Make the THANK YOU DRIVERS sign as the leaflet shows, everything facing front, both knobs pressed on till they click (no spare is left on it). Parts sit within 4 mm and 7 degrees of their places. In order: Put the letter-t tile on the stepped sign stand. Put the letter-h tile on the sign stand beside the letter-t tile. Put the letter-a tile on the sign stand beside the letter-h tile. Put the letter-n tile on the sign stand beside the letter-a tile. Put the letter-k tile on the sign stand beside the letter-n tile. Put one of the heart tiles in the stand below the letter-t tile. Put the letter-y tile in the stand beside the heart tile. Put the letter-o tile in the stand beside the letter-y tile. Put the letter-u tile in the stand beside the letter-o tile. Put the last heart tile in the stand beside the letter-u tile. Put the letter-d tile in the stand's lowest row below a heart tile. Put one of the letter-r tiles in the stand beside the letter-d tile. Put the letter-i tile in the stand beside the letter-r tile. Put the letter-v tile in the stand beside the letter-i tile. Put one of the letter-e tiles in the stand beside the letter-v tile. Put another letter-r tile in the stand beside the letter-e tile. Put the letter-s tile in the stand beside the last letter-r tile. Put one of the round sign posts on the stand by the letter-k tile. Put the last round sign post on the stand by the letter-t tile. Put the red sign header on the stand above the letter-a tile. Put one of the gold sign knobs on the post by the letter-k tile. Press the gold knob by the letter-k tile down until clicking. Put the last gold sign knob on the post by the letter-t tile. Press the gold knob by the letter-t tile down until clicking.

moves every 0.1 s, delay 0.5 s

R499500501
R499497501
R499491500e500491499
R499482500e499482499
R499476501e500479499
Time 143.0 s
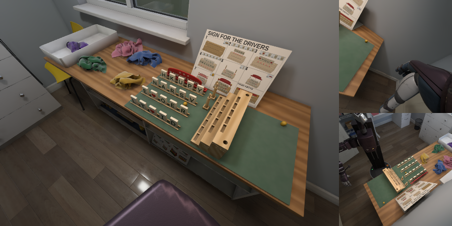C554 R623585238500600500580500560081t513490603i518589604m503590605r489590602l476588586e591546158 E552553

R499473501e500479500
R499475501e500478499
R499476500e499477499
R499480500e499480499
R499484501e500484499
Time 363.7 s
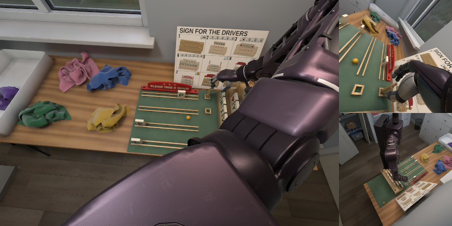C565 R555627343495600500417496555033t513516605i519562605m505562605r492534555l482533550e575521314 E468564

R499504500
R499508500
R500512499
R499514499501500499500
R499516499
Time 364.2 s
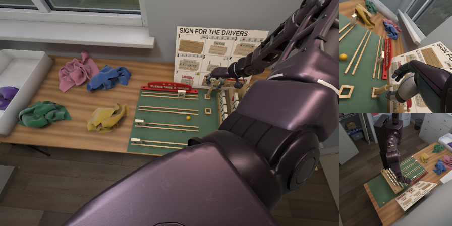C565 R552631349500600500418500558033t513516605i519562605m505562605r492534555l482533550e575525316 E468564

R499514499
R500511499
R500508499
R499504499
R499501499
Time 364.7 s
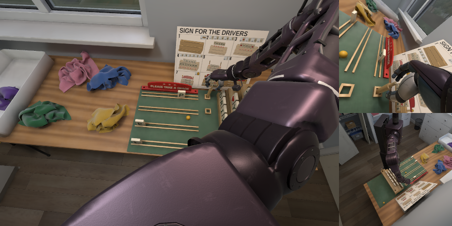C565 R552636349500600500418500558033t513516605i519562605m505562605r492534555l482533550e577530316 E468564

hold
hold
Rt500504500i499498500m499498500
Rt500507499i500496499m499496499
Rt500507499
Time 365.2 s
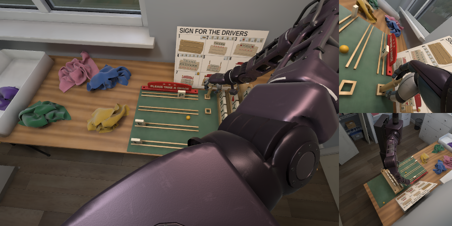C565 R553642349500600500418500558033t513516605i519562605m505562605r492534555l482533550e580536315 E468564

Rt500507499i500496499m499496499
Rt500505500i500496499m499496499
Rt500505500
Rt501505500i500496499m500496499
Rt501505500i499496499m500497499
Rt501505499m500497498
Rt501506499i499496499m500497499
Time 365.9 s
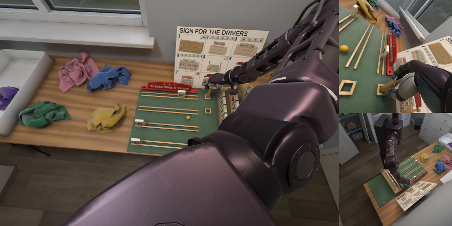C565 R553642349500600501418500558023t513523604i519558604m504558604r492534555l482533550e580536315 E468564

Rt500507499m500497499
Rt499507498m500497498
Rt499507498
R499496499
R499492500t500507498m501497499
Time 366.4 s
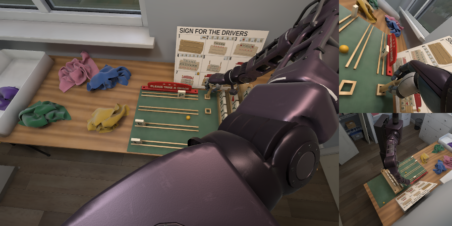C565 R553642349500600501418500558011t514529604i519553603m503553603r492534555l482533550e580536315 E468564

R499485500
R500479499499500500500e488478504
R506472500497500501500e478473509
R514467502494500502500e471471511
R525465505490500503500e470477511
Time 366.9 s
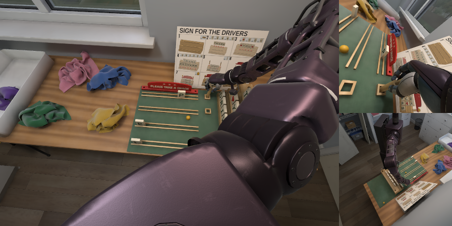C565 R553641349500600501418500558009t513531604i518553603m503552602r492534555l482533550e580535315 E468564

R535464507487500504500e474488511
R545466506485501502500e483499509
R551470505485503499500e498506504
R555477503488506495500e510510499
R554485501491508492500e517510494
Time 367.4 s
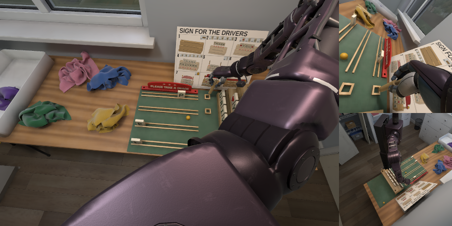C565 R556629350499600497418501558010t513531604i518553603m504552602r492534555l482533550e571523318 E468564

R545492499494508490500e515508494
R533498499496507491500
R520501499498505494500
R510502499
R503502499500501498500
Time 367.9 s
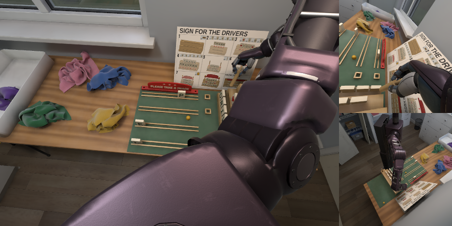C565 R579613352497596474421513560010t513531604i518553603m504552602r492534555l482533550e566521320 E468564

hold
hold
hold
hold
R500503495
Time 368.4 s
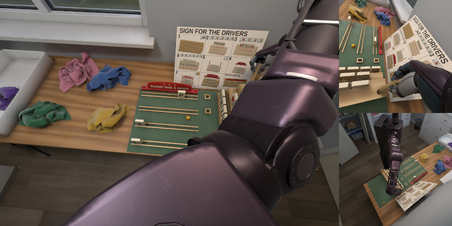C565 R595611352504594467430526567010t513531604i518553603m504552602r492534555l482533550e571524318 E468564

R501507492
R500507494
R499505498
R499502500
R499501501
R499500499504500501500
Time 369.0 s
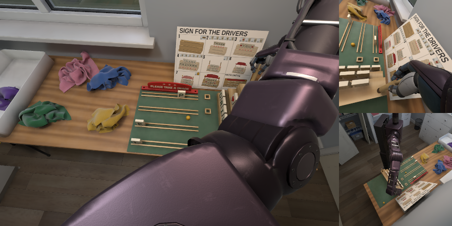C565 R596612351505594467431527567010t513531604i518553603m504552602r492534555l482533550e571524318 E468564

R499499495508500501500
R500498492511500501500
R500499489513500501500
R500501488513500501500
R500502489512500501500
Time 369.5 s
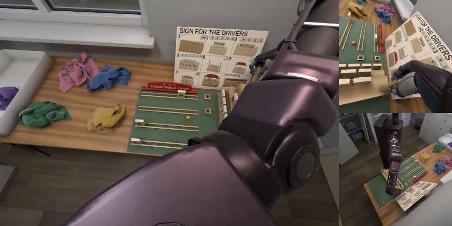C565 R596615350505594467431527567010t513531604i518553603m504552602r492534555l482533550e572526318 E468564

R500505492509499501500
R500508494506500501500
R499510496
R499511498
R499507499
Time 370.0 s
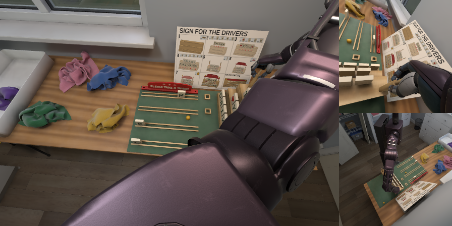C565 R596615347503599486431512571010t513531604i518553603m504552602r492534555l482533550e577520311 E468564

R499502500
hold
hold
Rt500504499i500498499m500498499
Rt500501500i500499500m500499500
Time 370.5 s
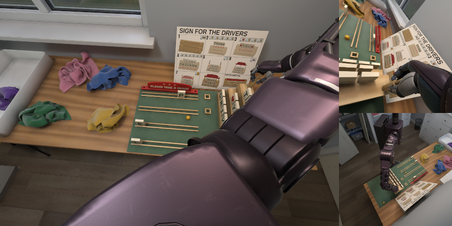C565 R596620345502600496430505572010t513531604i518553603m504552602r492534555l482533550e582522307 E468564

Rt500498500i500502500m500502500
Ri500503500m500503500
Rt500498500
Rt500499500
R499497500t500494500i500500501m501500501
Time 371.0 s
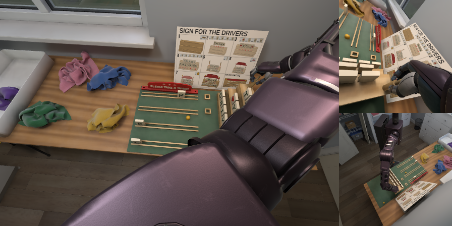C565 R596620345502600496430505572010t513530605i519553603m504552602r492534555l482533550e583522307 E468564

R499494500i501499502m501500502
R499489499500497499500i501500502m501500503
R499484498498493498500m501501502e490491505
R495483496498487495500i500501501e487489507
R488487493500481493500i500501500e486486505
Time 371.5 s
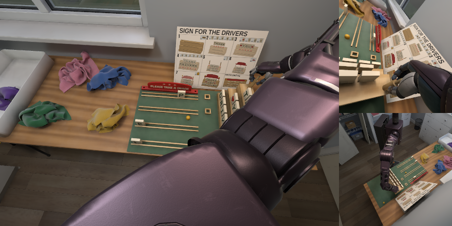C565 R596620345502600496430505572015t513528605i519555603m504555602r492534555l482533550e583522307 E468564

R474495489505475491500
R460504485510472491500
R448511482516471492500
R440515479520471494500
R439516479521472497500
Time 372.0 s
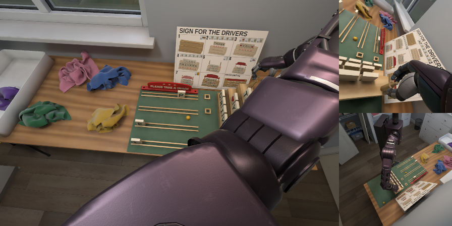C565 R596614344508600495421509561021t513523605i520556605m505556605r492534555l482533550e579518309 E468564

R443515482520474500500
R447514484519476502500e535539474
R447514485518476503500
R447514486517476504500
R454511490514480504500
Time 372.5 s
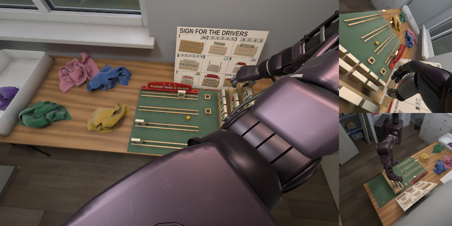C565 R572618337518594528403513519021t513523605i520556605m505556605r492534555l482533550e582510301 E468564

R467507496509487502500
R477504500505492501500
R481503501503494500500
R481503501503494500500e502517502
R481503501503494500500
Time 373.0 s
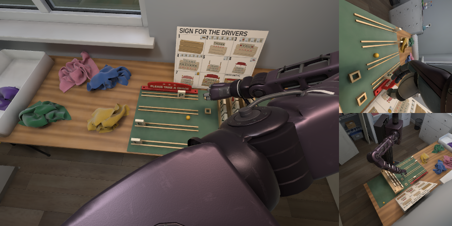C565 R543625330494580559402508479021t513523605i520556605m505556605r492534555l482533550e599531288 E468564

R481502501502494500500
R476502504502494499500
R462502514501492495500
R450501525500490491500e472518545
R443499536500490488500e459513558
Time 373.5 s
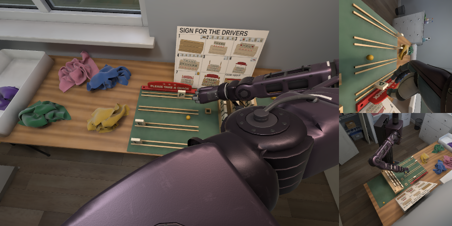C565 R532626330484575564406509466021t513523605i520556605m505556605r492534555l482533550e600542288 E468564

R441502537498489487500e448509559
R443499539500487486500e438492559
R452499537500486486500e437489548
R467501532497481487500
R483505524493475489500
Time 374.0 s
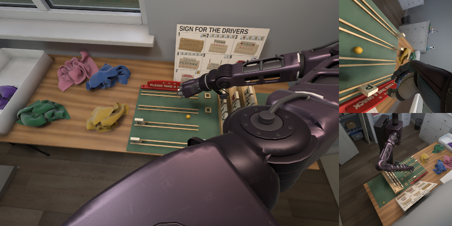C565 R514627338480576562414517452021t513523605i520556605m505556605r492534555l482533550e594551299 E468564

R502508518489469490500
R516512513485465490500
R520514509485468491500
R517513506488474492500e465513508
R512510503493483493500e472507506
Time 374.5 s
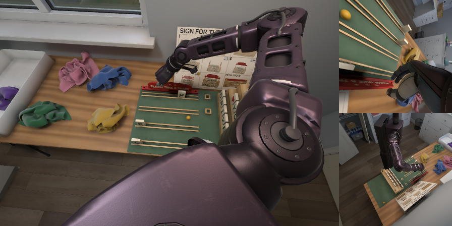C565 R492630357483583554438533429021t513523605i520556605m505556605r492534555l482533550e566552326 E468564

R507507501497491496500
R504504500499496498500
hold
hold
hold
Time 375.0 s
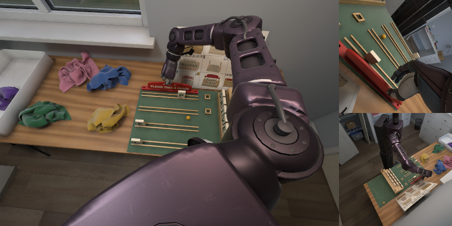C565 R499636362476595521489518402021t513523605i520556605m505556605r492534555l482533550e547559331 E468564

hold
hold
R501499498
hold
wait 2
R500505499
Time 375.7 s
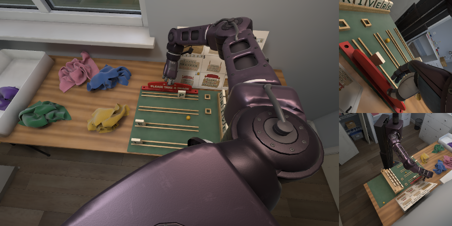C565 R500638363478596517495517402021t513523605i520556605m505556605r492534555l482533550e543561332 E468564

R500511499
R500516499
R499517500
R499516499501501499500
R500512499
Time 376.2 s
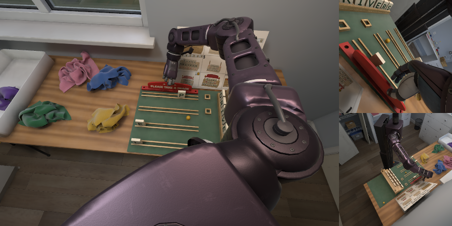C565 R500638362478596518495517402021t513523605i520556605m505556605r492534555l482533550e543560332 E468564

R500506499500500500500
hold
hold
hold
hold
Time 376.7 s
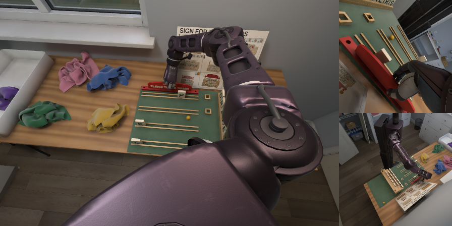C565 R500646362478596518494517402021t513523605i520556605m505556605r492534555l482533550e540566331 E468564

Rt500505500i498498500m499497500
Rt500508499i499495499m499495498
Rt500508499i499495499m499495498
Rt501509499i500495499m499495498
Rt501508498i500495498m499495497
Rt501508498i500495498m500495497
Rt501510497i500495498m500495498
Rt501510496i499495498m500495497
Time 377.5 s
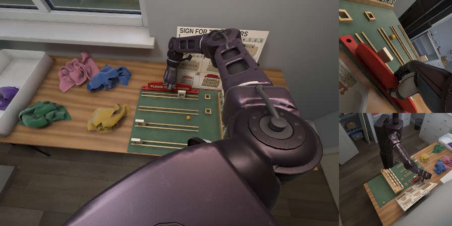C565 R500648363478596518494517402016t513526604i518555605m504554605r492534555l482533550e539567331 E468564

Rt501511496
hold
Rt500510496
hold
hold
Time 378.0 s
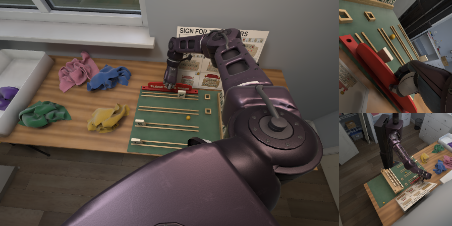C565 R500648363478596518494517402003t514534603i519549603m504548601r492534555l482533550e539567331 E468564

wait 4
R499495498
R499490498
R500482499
R500476499e508483503
R500470499
R501466497500501500500
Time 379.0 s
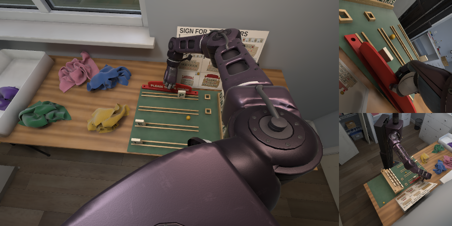C565 R500648363478596518494517402002t514535603i518550603m503547601r492534555l482533550e539567331 E468564

R507466494500505500500
R514469490499509500500
R525474485499516501500
R534478480499522502500e556485479
R542480475499528502500e564486469
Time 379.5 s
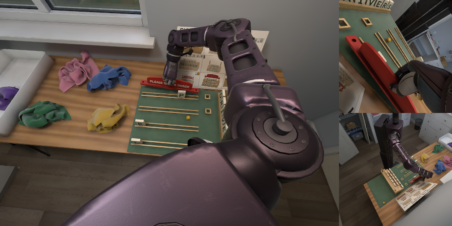C565 R500638363478596518494517402002t514535603i518550603m503547601r492534555l482533550e543560332 E468564

R546482472498530503500
R547484471498531503500
R547484471499531503500
R547483471499531503500
R546483472500530502500
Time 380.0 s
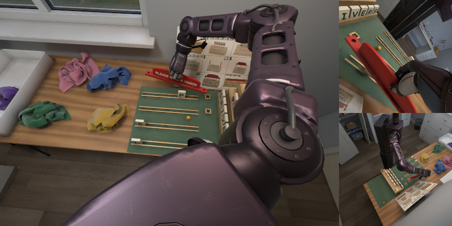C565 R510623357482596522472517405002t514535603i518550603m503547601r492534555l482533550e564551326 E468564

R546483472500528501500
R546482472499525501500e525506433
R544481473499520500500e516507439
R544481473499516498500
R544481474498513497500e506492450
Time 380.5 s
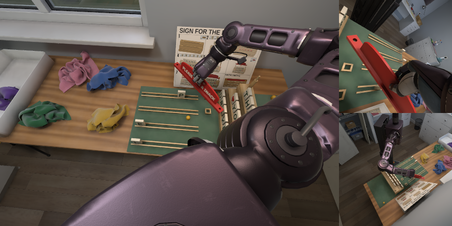C565 R535614343491595529425512435002t514535603i518550603m503547601r492534555l482533550e594550299 E468564

R545479473498512497500e503478455
R544478474498512497500
R543479474498512497500e495463462
R540484476498511498500e492459470
R537487479498510498500e492471475
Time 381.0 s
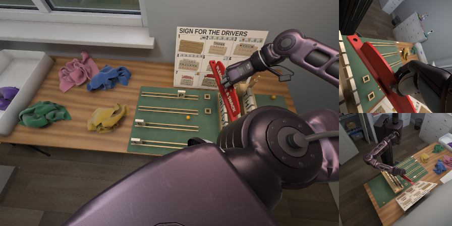C565 R557606330501595530405511469002t514535603i518550603m503547601r492534555l482533550e606552265 E468564

R528494485498508498500
R519501489499505498500
R509505495499502499500
R502505499
R499503500
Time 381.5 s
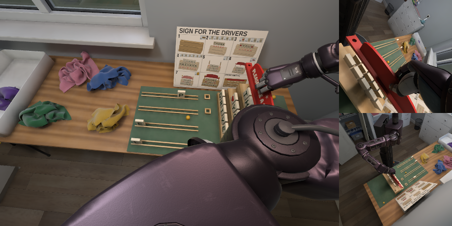C565 R581595315512596526402515491002t514535603i518550603m503547601r492534555l482533550e605537243 E468564

hold
hold
hold
hold
R498500501
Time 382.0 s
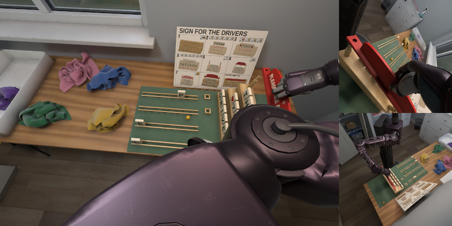C565 R593594308516596522401517501002t514535603i518550603m503547601r492534555l482533550e603535237 E468564

R497500502
hold
hold
hold
R498503500500499500500
R499506500499498500500e501497507
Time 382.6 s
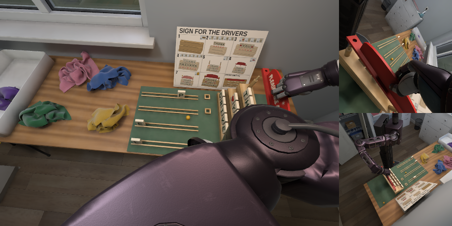C565 R593595308517596522401517501002t514535603i518550603m503547601r492534555l482533550e603535237 E468564

R499507501498497500500e501493509
R499506501498497500500e501493509
Re500496504
R498500500500499500500
hold
hold
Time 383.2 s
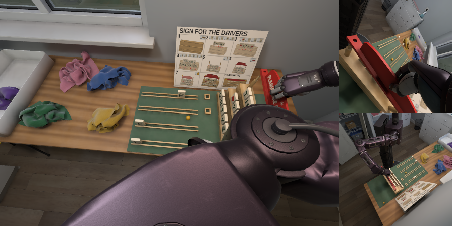C565 R593596309516596522401517499002t514535603i518550603m503547601r492534555l482533550e603535238 E468564

R499500500
R499501500499500500500
R499501500
R499502500
R498502500
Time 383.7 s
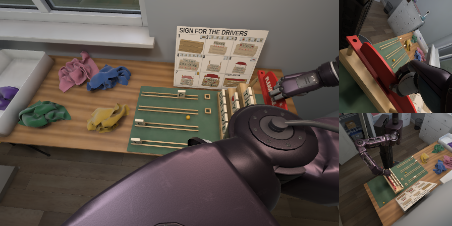C565 R593598309515597521401516496002t514535603i518550603m503547601r492534555l482533550e604532240 E468564

R498503500
R498504500
R499506500
R499507500
R498508501
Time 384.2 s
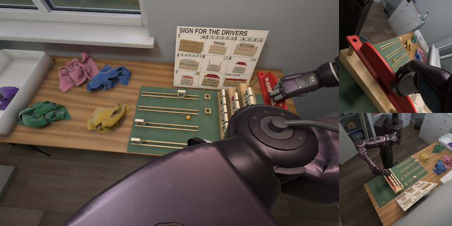C565 R593598308515597520401516496002t514535603i518550603m503547601r492534555l482533550e604533241 E468564

R498509501
R498509500
R499506500
R499503500
hold
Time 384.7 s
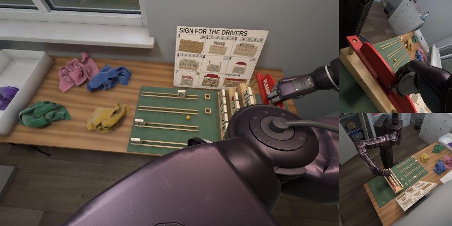C565 R593601308515597520401516496002t514535603i518550603m503547601r492534555l482533550e604534241 E468564

R498500500
hold
hold
Rt500507497i500496498m500497498
Rt500503499i500499499m500499499
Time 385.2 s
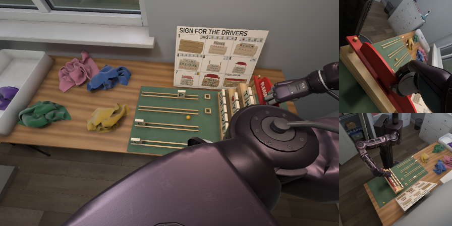C565 R593605309515597520401516496002t514535603i518550603m503547601r492534555l482533550e604536242 E468564

Rt500499500i500501500m500501500
Rt500497500i500503501m500503501
Rt500495500i500505501m500505501
hold
Rt500492500m500503501
Rt499493501i501501501m501503503
Rt499493501i502501501m502503503
R499496500i502501501m502503502
R499492500m501502501
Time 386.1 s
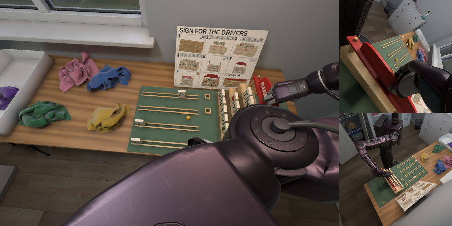C565 R593605308515597520401516496008t514532603i518553604m503550601r492534555l482533550e604536242 E468564

R498487500i500501500m501502501
R498485500i500501500
R498486501
R498490501
R499494500
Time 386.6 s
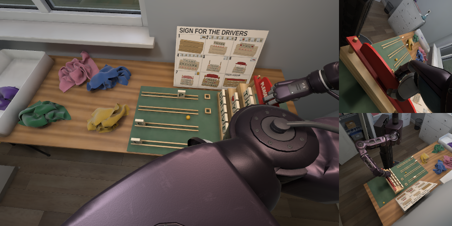C565 R593604308515597520401516496022t513522604i520556605m505556604r492534555l482533550e604535242 E468564

R499498500
hold
hold
R498496501t500495500i500505500m500505500
R497492501
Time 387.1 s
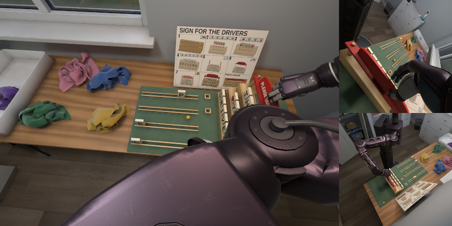C565 R593598309515597520401516496023t513521604i520557605m505557605r492534555l482533550e604533241 E468564

R493490502499498501500t500495500
R486492504498496502500m500502500
R475498509497493503500
R464506513495491505500
R453516516493488506500
R446525518492486507500
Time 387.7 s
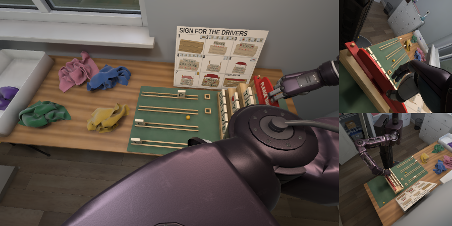C565 R593596309515597520401516496030t513518604i520561605m505561605r492534555l482533550e603532241 E468564

R444531516493487506500
R446535512494490504500
R448540507495492502500
R451544503497495501500
R453547500498497500500
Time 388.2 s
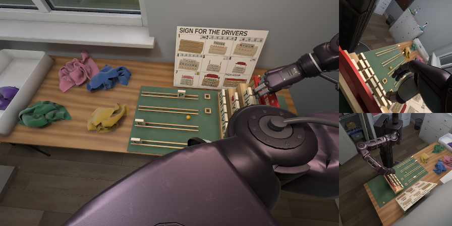C565 R578598314506599514402508481034t513516604i520562605m506563605r492534555l482533550e605534253 E468564

R454549498499497499500
R456549498499498498500
R458548498499498499500
R465541498499498499500
R473534498
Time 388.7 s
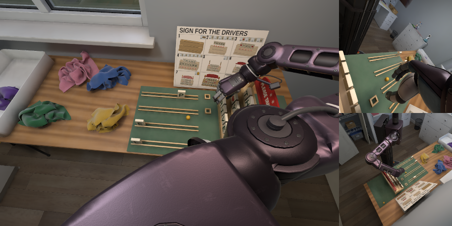C565 R550618319498600503407499464034t513516604i520562605m506563605r492534555l482533550e603542280 E468564

R483523499
R492513499
R497505499
hold
hold
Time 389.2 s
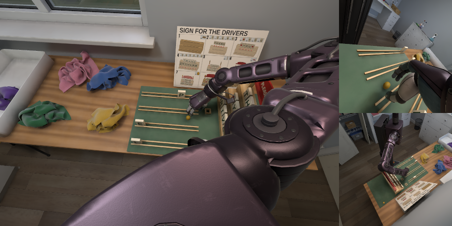C565 R528643318500600500409499459034t513516604i520562605m506563605r492534555l482533550e590555305 E468564

hold
hold
hold
R500500499
hold
hold
